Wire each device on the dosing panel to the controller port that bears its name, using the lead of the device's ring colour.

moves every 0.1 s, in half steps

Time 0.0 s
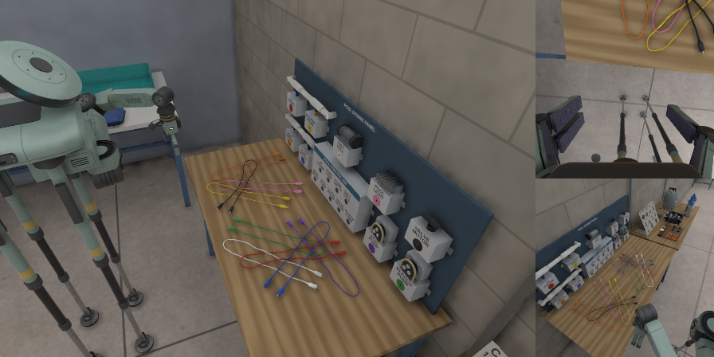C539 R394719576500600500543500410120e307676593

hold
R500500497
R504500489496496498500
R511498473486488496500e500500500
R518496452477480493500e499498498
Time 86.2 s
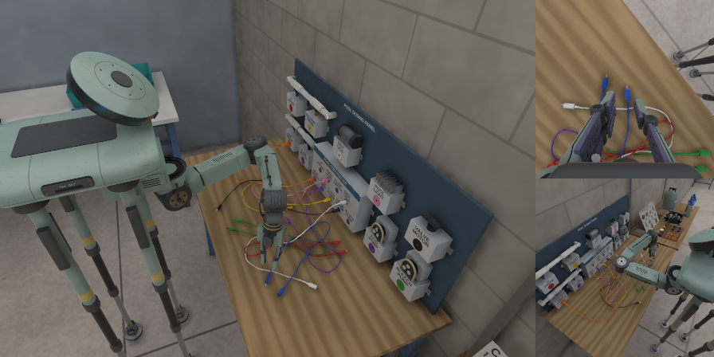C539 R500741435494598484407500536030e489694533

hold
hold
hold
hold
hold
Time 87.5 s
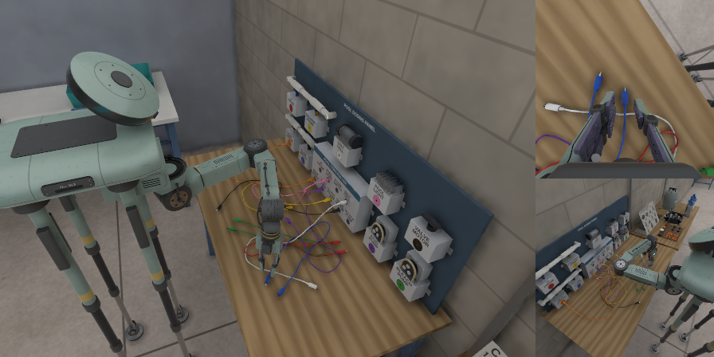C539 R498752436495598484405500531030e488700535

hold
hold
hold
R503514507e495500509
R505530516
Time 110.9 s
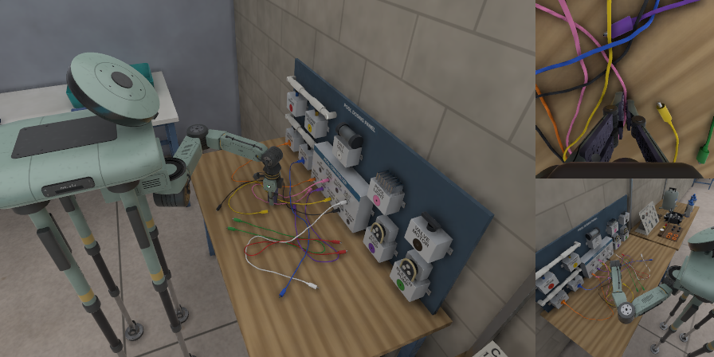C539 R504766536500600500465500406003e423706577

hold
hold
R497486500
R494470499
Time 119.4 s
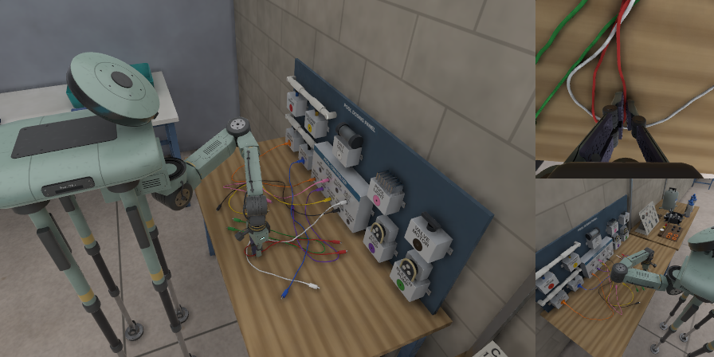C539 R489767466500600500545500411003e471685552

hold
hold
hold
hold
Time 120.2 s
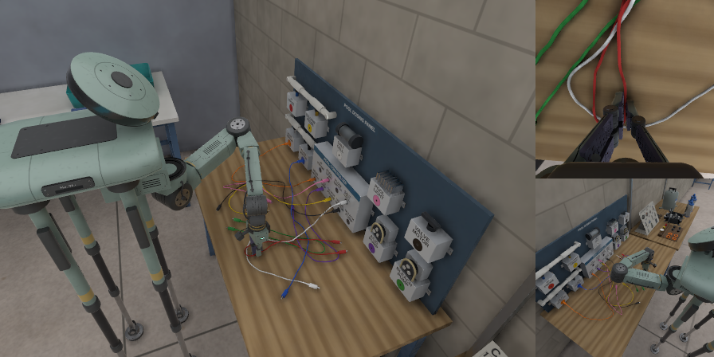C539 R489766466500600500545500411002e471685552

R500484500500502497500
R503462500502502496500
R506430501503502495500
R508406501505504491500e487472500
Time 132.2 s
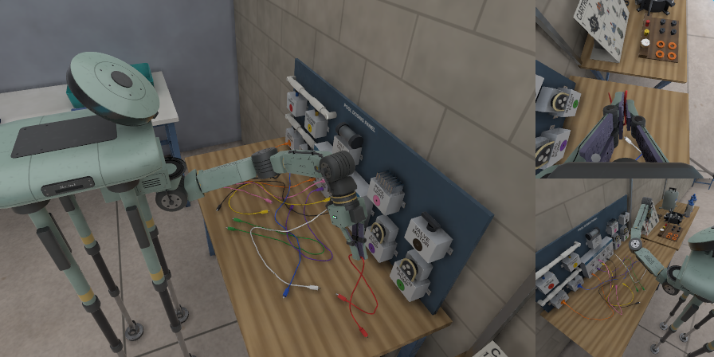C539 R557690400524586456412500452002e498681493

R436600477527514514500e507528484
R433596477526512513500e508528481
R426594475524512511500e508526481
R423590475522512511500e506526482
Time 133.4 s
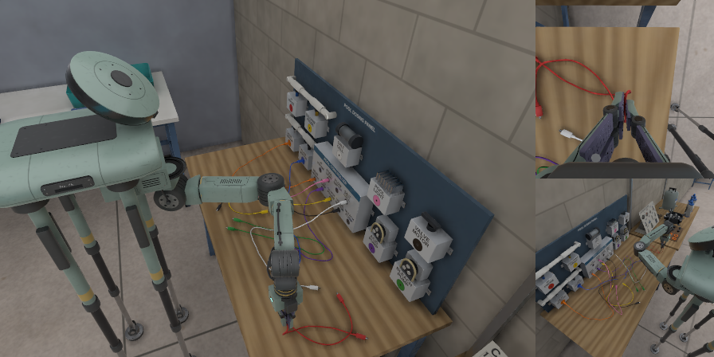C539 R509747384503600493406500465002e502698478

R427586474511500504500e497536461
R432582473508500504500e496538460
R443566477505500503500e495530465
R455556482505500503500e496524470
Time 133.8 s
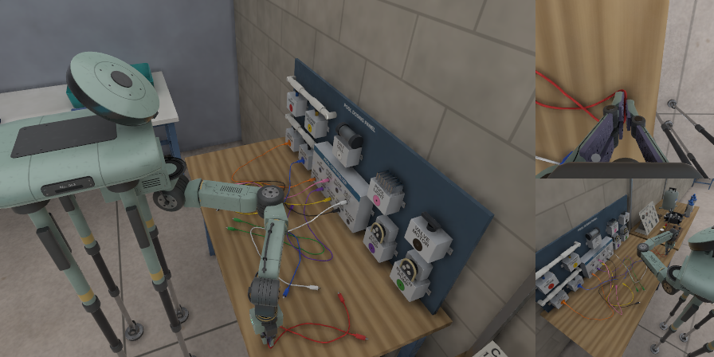C539 R496763378501600499406500465002e501706470

R470536488
R481522492
R492510496
hold
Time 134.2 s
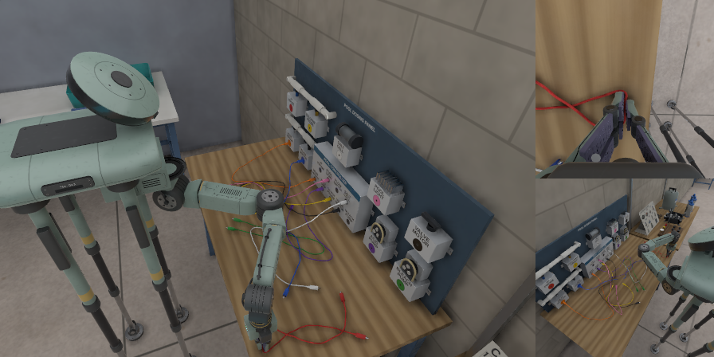C539 R493766377501600499406501465002e500708467

hold
R497506500
hold
hold
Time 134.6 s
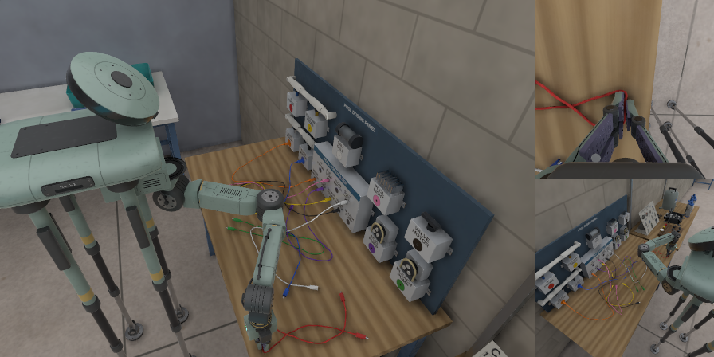C539 R493766377501600499406501465002e501708467

R497506500501502502528
hold
hold
hold
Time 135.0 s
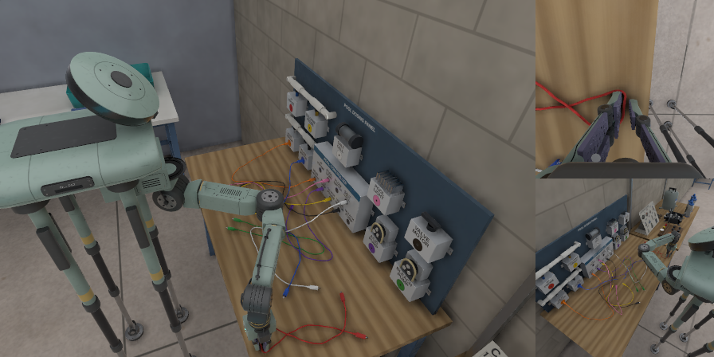C539 R492766377501600499406501465013e500708467

hold
hold
hold
hold
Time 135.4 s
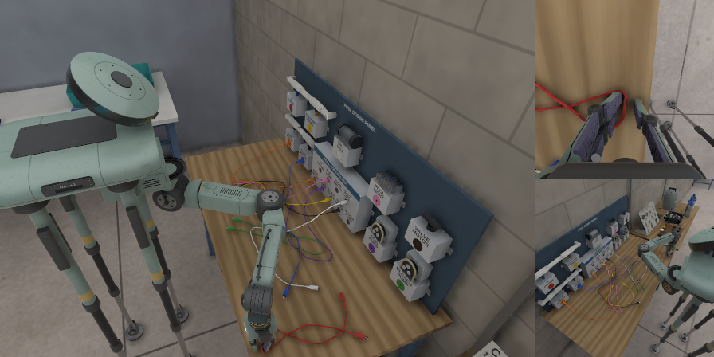C539 R492766377501600500406501465028e500708467

R503496503
R502480506
R506456521
R511428545
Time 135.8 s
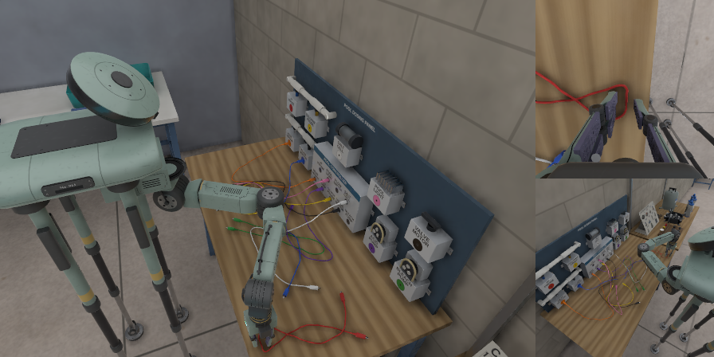C539 R493760380501600500406501465030e501706469

R516420571e510462569
R520426589501498502500e507460582
R523438602501490502500e503468600
R523446612501480502500e498478609
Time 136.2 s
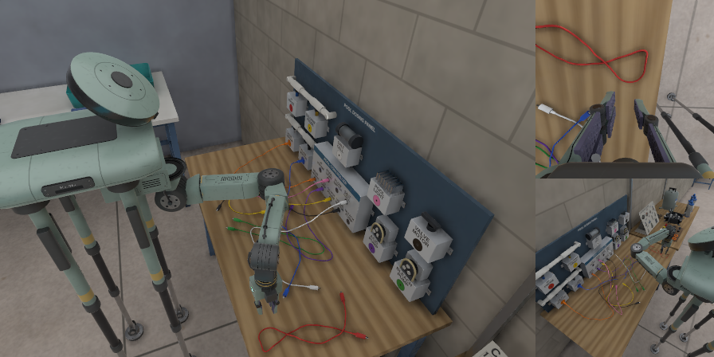C539 R497746399501600499408500461030e502699486

R523454615501464502500e491480610
R524462619501446502500e480466619
R524468622501436502500e467448622
R523474621501432502500e459454618
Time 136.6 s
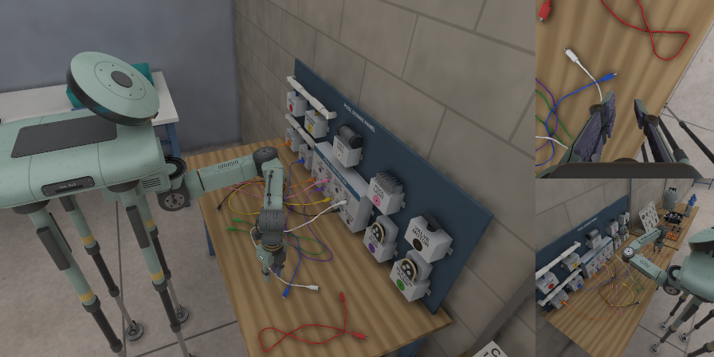C539 R502738424500600499429500429030e498692510

R523480625501428502500e452472616
R524486622501430502500e447486609
R525490624503430500500
R524494622503432500500
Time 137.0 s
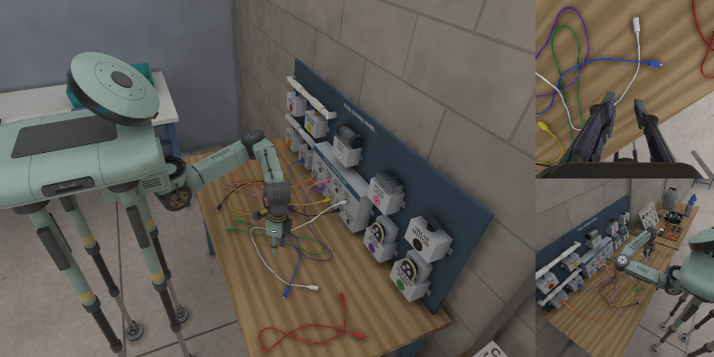C539 R507735449500600500473500404030e487688534

R525496624500430500500
R525502626500428500500e422498591
R525508624501428502500e422496578
R524514622501428502500e423498567
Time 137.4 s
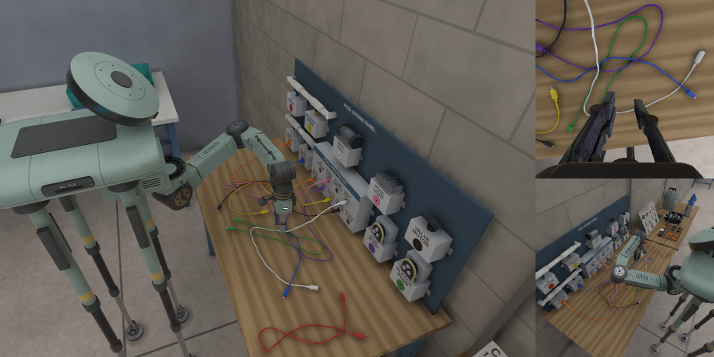C539 R512736475500600499524499403030e471688553

R525518621501426502500
R525524621502424499500
R526532618502422499500
R526538612502418499500e441508535
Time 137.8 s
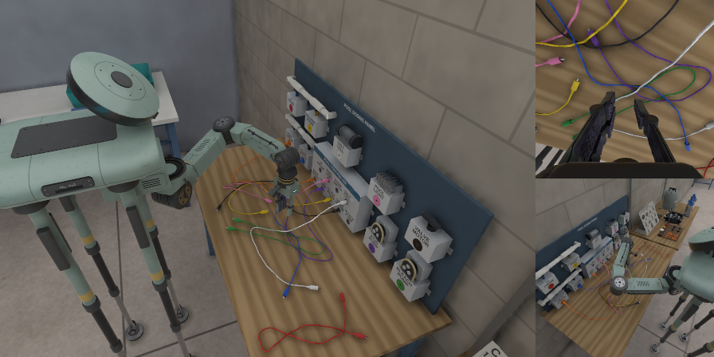C539 R517742501500600499573499431030e456690564

R526546600500422500500e453508525
R522552585500432500500
R517552563502450499500
R511540532502476499500
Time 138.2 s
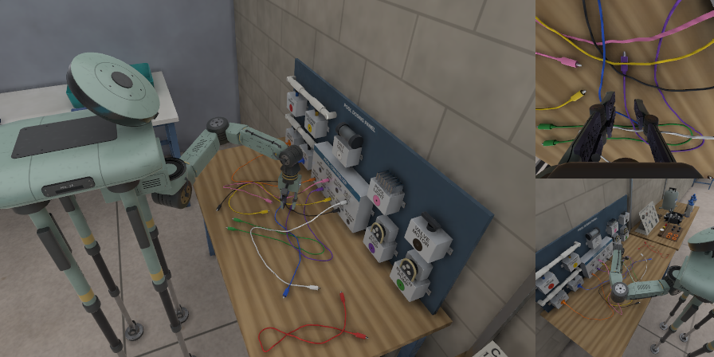C539 R521752516500600499595500468030e448694569

R506526513
hold
R500502500500500500500
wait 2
R500500500
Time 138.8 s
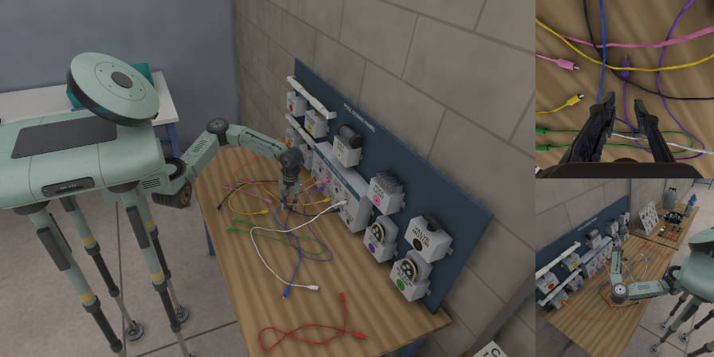C539 R522754517500600500595500470030e447695569

R499502498500500500490
R497510490
R494522479500498500500
R494536479
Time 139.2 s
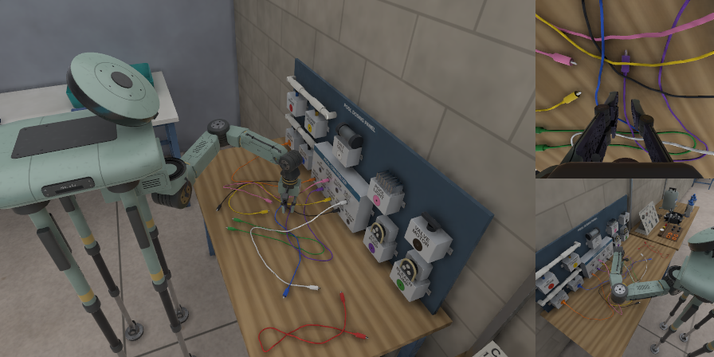C539 R521757515500600500596500471020e448696569

R495544484500498500500
R497542493e503512500
R499536496e504512499
R500524500e503510500
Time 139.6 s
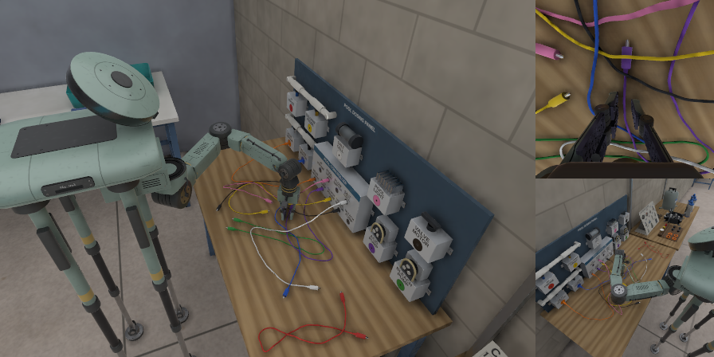C539 R520766513500600500596500471020e449700569

R500516500
hold
hold
R500502500500500500480
hold
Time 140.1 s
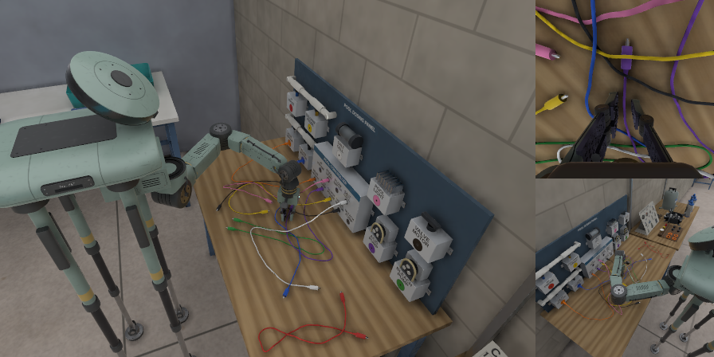C539 R520767513500600500596500471020e449701569

hold
hold
hold
hold
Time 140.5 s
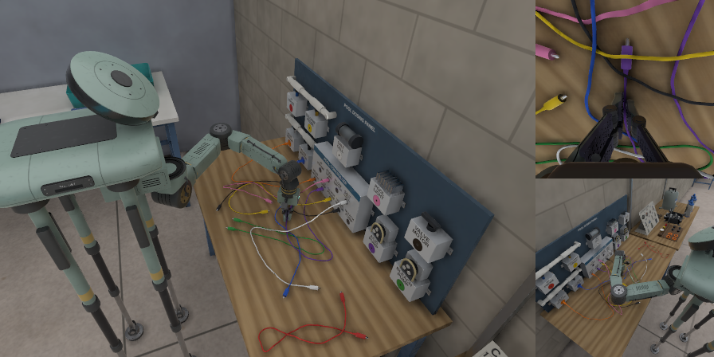C539 R520767513500600500596500471003e449701569

hold
hold
hold
hold
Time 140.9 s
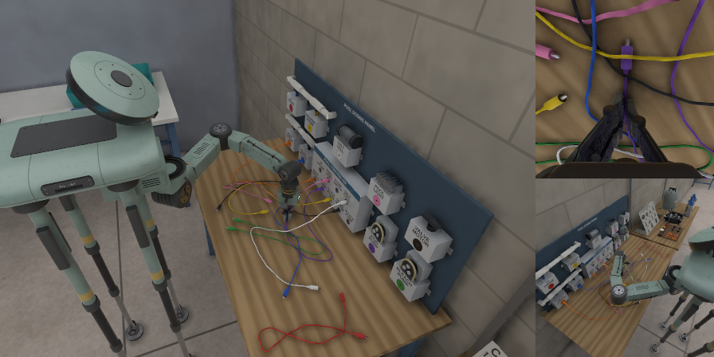C539 R520767513500600500596500471003e449701569

R500498500
hold
R500498500
R500498500
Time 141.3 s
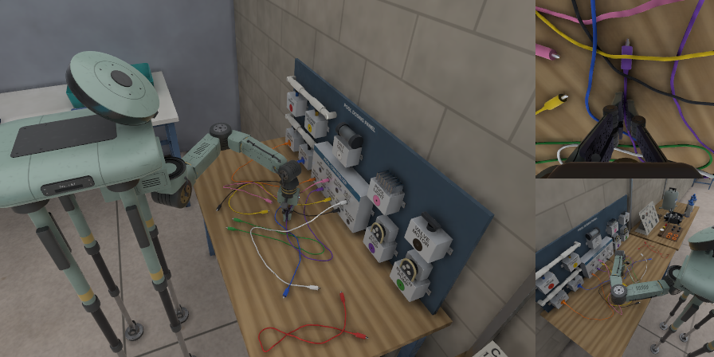C539 R520767513500600500596500471003e449701569

hold
hold
hold
R499488498
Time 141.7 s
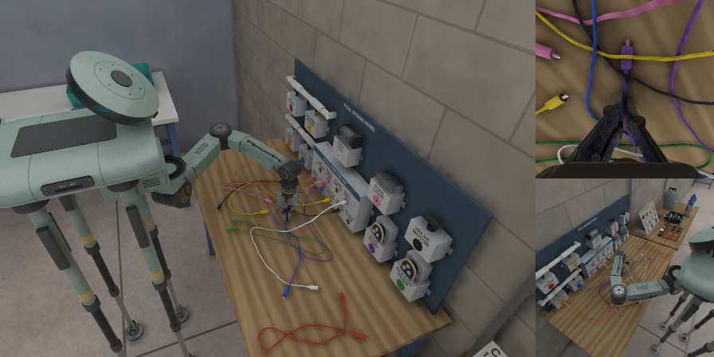C539 R520766513500600500596500471003e449701569

R498472494
R494446489
R490426485501504502500
R485416478500518500500e499454493
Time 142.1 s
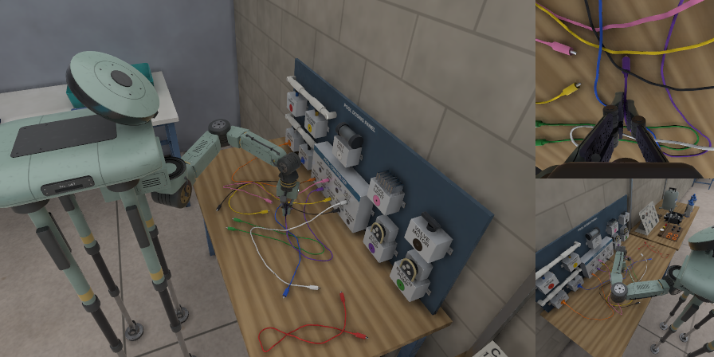C539 R519754511500600500595500469003e449696569

R482412471500536500500
R474422462501556502500
R469438448501570502500
R465464444500578500500
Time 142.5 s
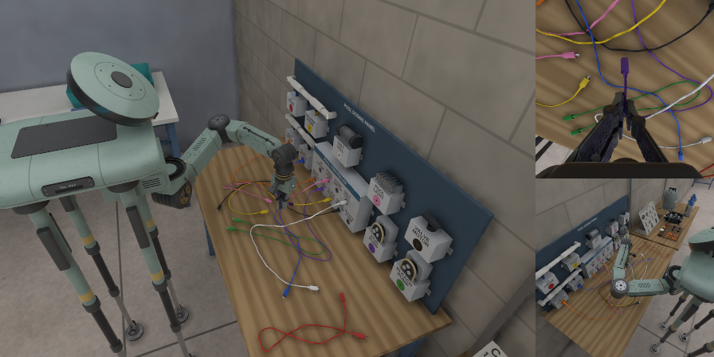C539 R513739502501600501574500433003e451689567

R468488444498580501500e521506491
R470508447500580503500
R470520447501580502500
R469532443500578500500
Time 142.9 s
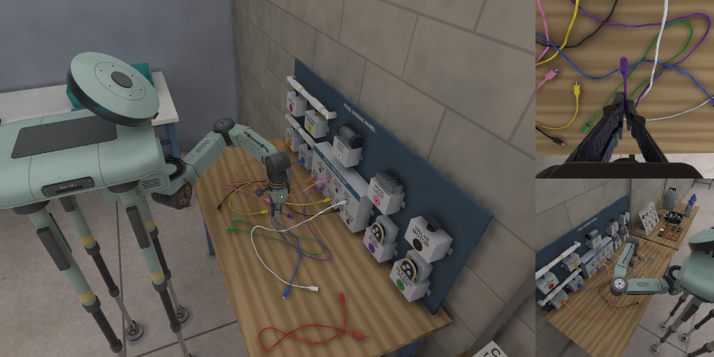C539 R507741490500600501524501403003e456692565

R468544438498576501500e537534483
R470556437498572501500e536534484
R471564441498570501500
R473570447500558500500
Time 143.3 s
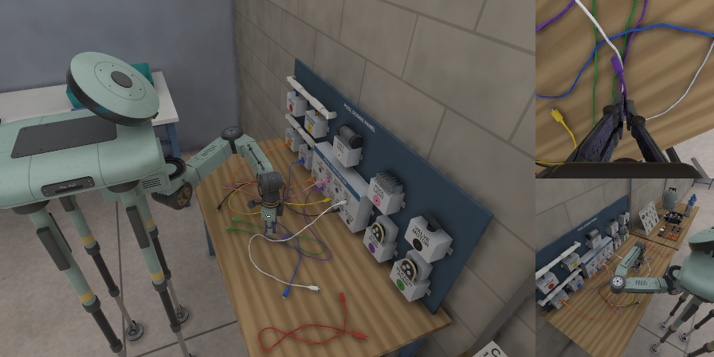C539 R500753478500600500473500404003e464700561

R478572456500544500500
R482566468499524498500
R486554483499508498500
R490538490e503512497
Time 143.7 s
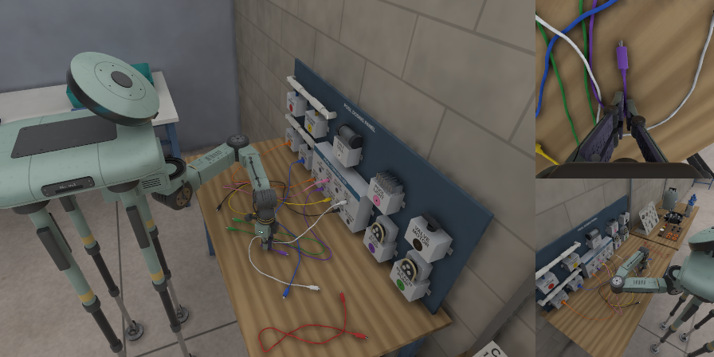C539 R497766472500600500458500409003e468708558

R493522495
R497510497
hold
hold
hold
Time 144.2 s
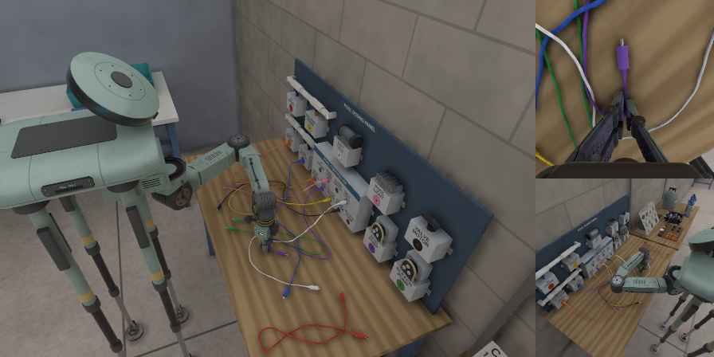C539 R496767472500600501458501409003e469707557

R499508498497498500527
hold
hold
hold
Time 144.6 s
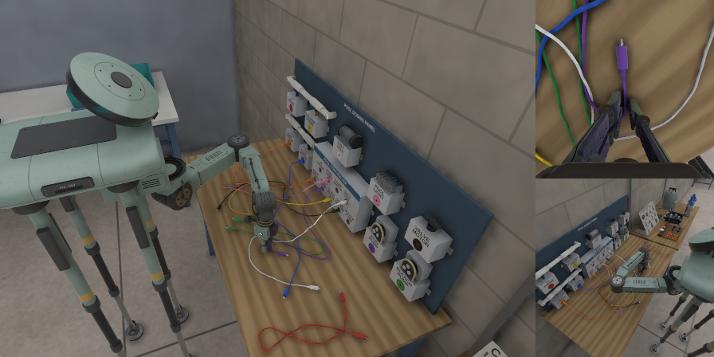C539 R496767471500600500458501409015e469708557

hold
hold
hold
hold
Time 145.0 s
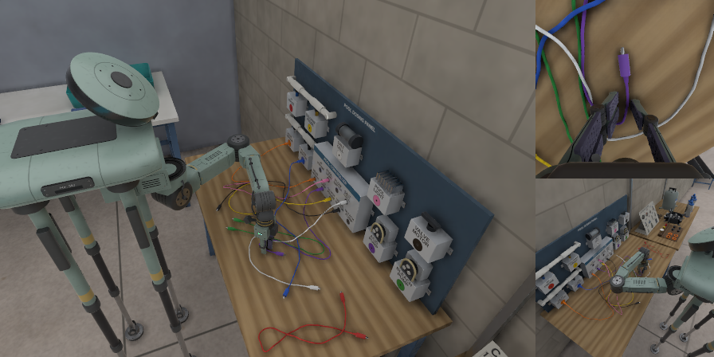C539 R496767471501600500458500409027e469708557

R500502503
R500488503
R500466503
R500440500500500500500
